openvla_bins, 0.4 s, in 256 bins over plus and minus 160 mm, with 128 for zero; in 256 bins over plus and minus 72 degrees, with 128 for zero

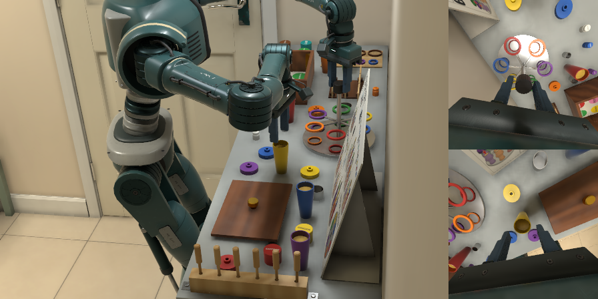R 140 -45 1772, 7 85 53, -47 49 -73, 54. L 307 -173 1864, 7 85 51, -61 -37 70, 41. Base. Camera 1009, -8 -85 -52

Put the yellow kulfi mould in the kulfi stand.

128 128 128 128 128 128 125 128 128 128 122 58 85 94 128 128 128
